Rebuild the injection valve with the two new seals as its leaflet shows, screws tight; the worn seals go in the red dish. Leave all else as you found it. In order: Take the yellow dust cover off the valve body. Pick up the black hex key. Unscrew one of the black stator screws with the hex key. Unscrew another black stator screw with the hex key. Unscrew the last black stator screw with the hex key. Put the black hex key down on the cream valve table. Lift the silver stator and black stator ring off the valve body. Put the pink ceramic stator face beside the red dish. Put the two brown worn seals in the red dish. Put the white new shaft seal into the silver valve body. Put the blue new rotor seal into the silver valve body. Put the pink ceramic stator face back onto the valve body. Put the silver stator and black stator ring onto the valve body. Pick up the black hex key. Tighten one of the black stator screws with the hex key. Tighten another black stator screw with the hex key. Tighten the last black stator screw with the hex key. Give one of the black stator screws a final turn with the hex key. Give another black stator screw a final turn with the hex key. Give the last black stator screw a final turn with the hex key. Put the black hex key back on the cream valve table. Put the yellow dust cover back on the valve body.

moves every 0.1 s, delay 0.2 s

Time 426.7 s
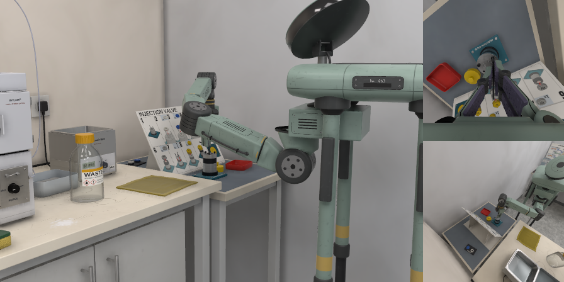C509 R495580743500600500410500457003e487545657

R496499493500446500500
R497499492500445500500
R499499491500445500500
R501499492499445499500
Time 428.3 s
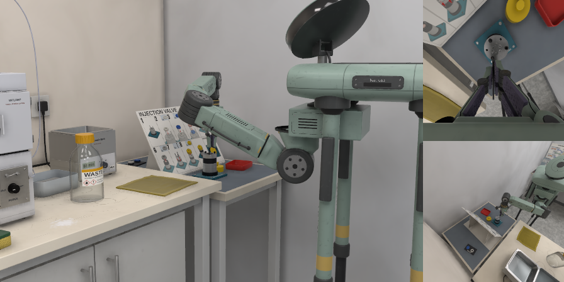C509 R500579736500600500587500549003e487536648

R503500508500446500500e502500507
R502500508500445500500e502502508
R500500509501445500500e502502507
R499500508501445500500e504497505
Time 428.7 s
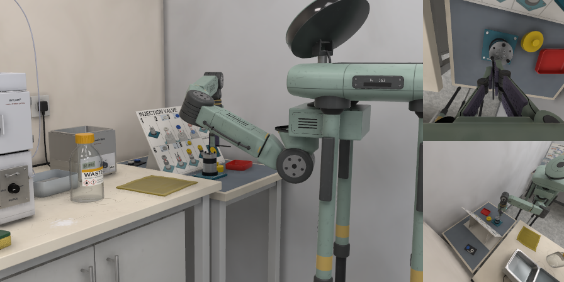C509 R502579739500600499524501597003e488536652

R497500508501445500500e503498506
R496500507500445500500e502501506
R494500506500445500500e503497504
R493500505501449500500e505492502
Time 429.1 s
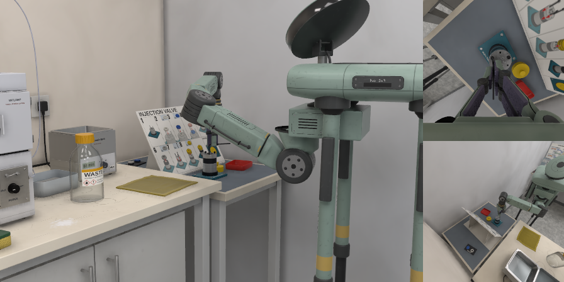C509 R501579742500600500446500584003e490536654

R496497502501469500500e504492501
R499494500500490500500e502496501
hold
hold
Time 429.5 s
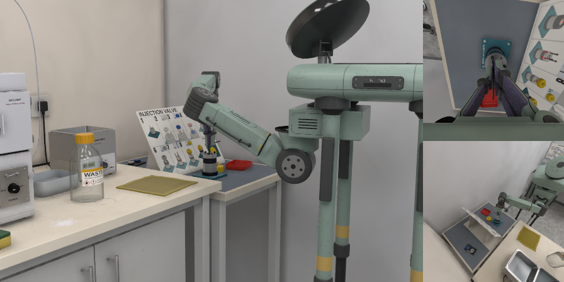C509 R499579743500600500413500549003e491534654

hold
R500493500
R501487499500504500500
R506489496500521500500
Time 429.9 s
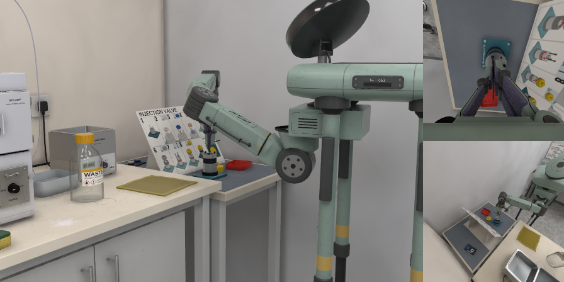C509 R499577743500600500413500550003e491533655

R512495493500539500500
R515499491500548500500
R515500490500550500500
R515501489500551500500
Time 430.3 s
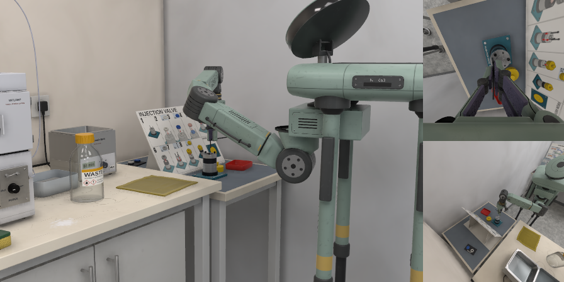C509 R503574741500600500439500579003e491533654

R515502489499550500500
R516503490499550500500e493515500
R516504491500550500500e493517501
R514506491500549500500
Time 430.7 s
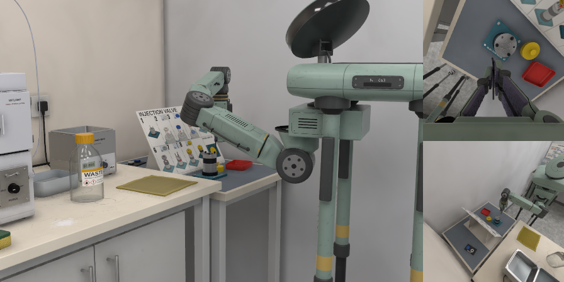C509 R509574736500600500510500599003e488537652

R513508491500549500500
R514509491499551500500e497504497
R514509491499550500500e497503496
R514508491500551500500e496507497
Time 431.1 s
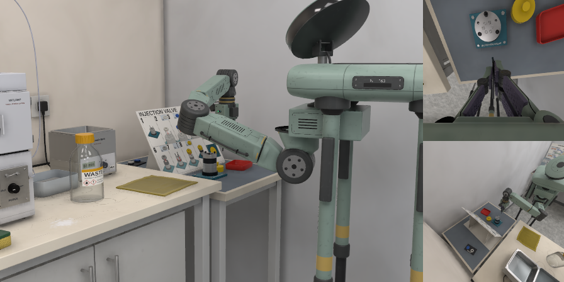C509 R515577732500600501575500566003e485544652

R514509491500551499500e497503495
R513510491499549499500e498504497
R513510491500550500500e499500496
R512511492500550500500e498504498
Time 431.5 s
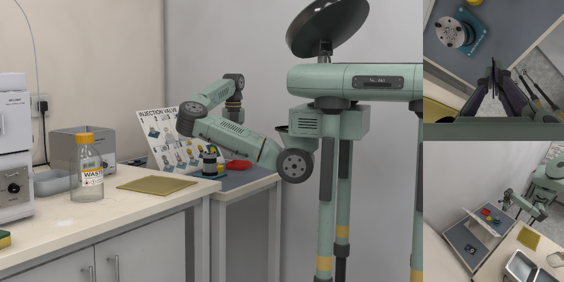C509 R522582728500600500599500487003e484546650

R512511493500550500500e498503498
R511513493500549500500e498504498
R511513492499549500500e496510499
R512513492500551500500e498505499
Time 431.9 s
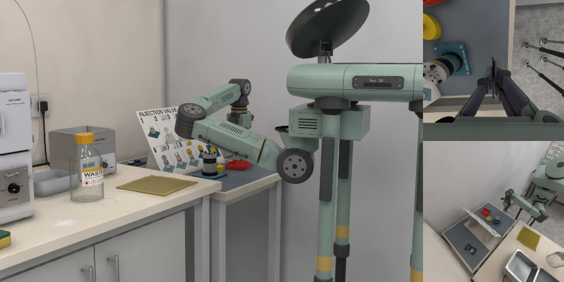C509 R527586725500600500571500430003e483546649

R512512493500551499500e498505499
R512512493500551500500e499502499
R512512493500550500500e499504500
R511513492499551500500e498510502
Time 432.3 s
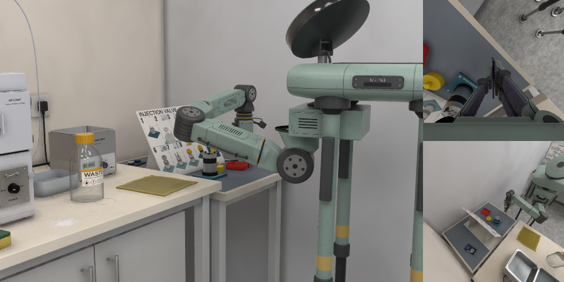C509 R532592722500600500504500400003e482549648

R511513492499551500500e498509502
R510513494500549500500e499505501
R509514494500546500500e498510502
R505518496500529499500e497514501
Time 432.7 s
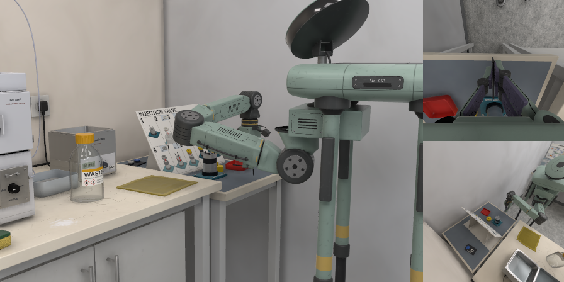C509 R537597718500600500434500425003e481552649

R502521499e497513500
R500522500500501500500
R500522500
R500515500
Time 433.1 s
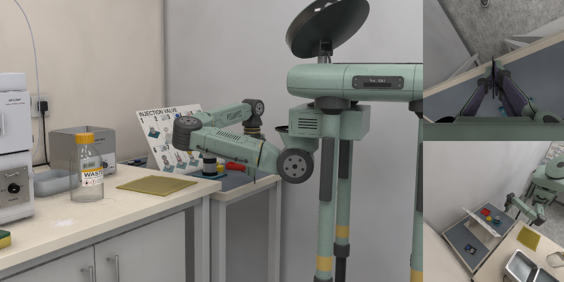C509 R539605717500600500412500452003e480556649

R500508500
R500503500
R500501500500500500512
hold
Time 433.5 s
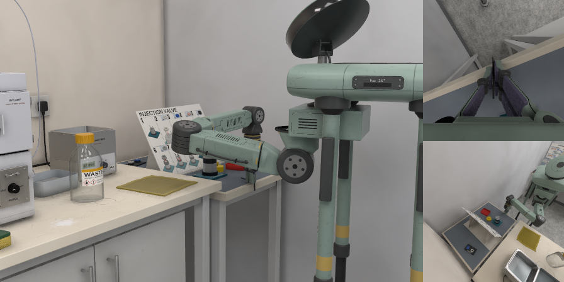C509 R539611717500600500413500452003e480560649

hold
R500500500
hold
hold
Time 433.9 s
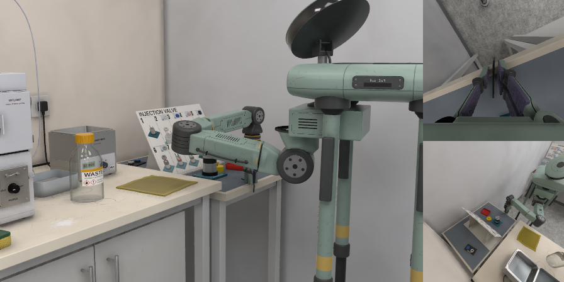C509 R539611717500600500412500452018e480560649

hold
hold
hold
R500492500
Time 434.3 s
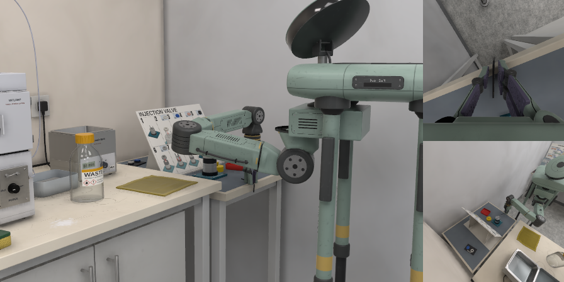C509 R539611717500600500412500452018e480560649

R498482501500497500540
R489472507500482500540
R480468514500465500540
R474467517500456500540
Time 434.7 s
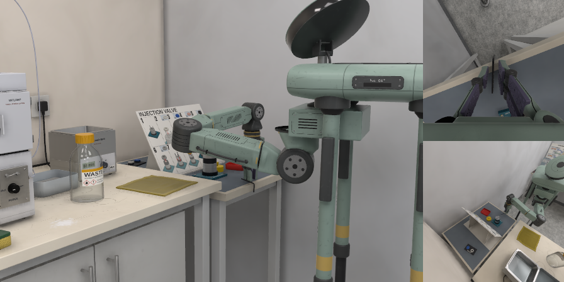C509 R538606717500600500415500448023e480558649

R473467518500455500540
R472467518500455500535
R472469518500456500500
R470475520500455501500
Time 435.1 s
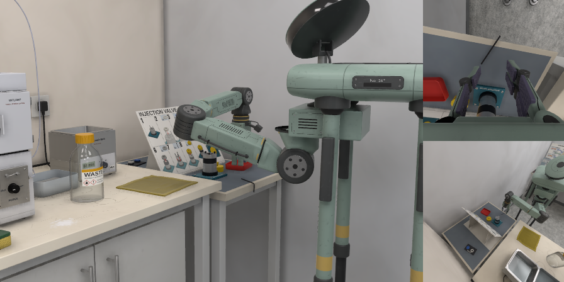C509 R527592725500600500463500407056e482547648

R468483521500456501500
R465490523500455501500
R462496525501456501500
R462501526501455501500
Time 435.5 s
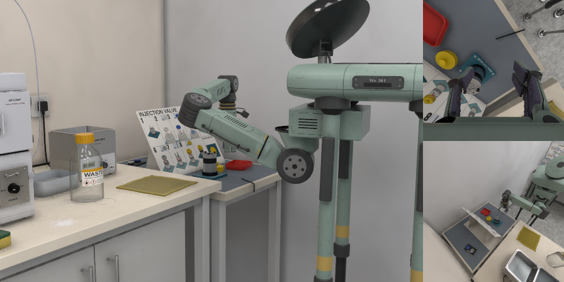C509 R514582734500600499528499404078e487538649

R465505523501458500500
R478517514501474501500
R492528505500492501500
R499529500
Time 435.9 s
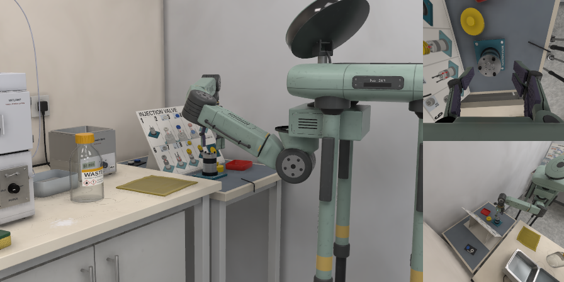C509 R499583744501600500579499439078e490536655

R500523500
R500515500501500500500
R501508500
R501503500
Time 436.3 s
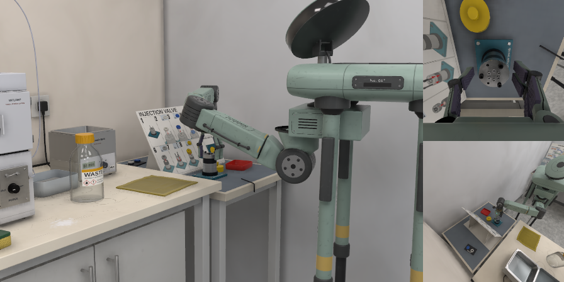C509 R498594744500600499581500441078e488540655

R500501500500500500468
hold
hold
hold
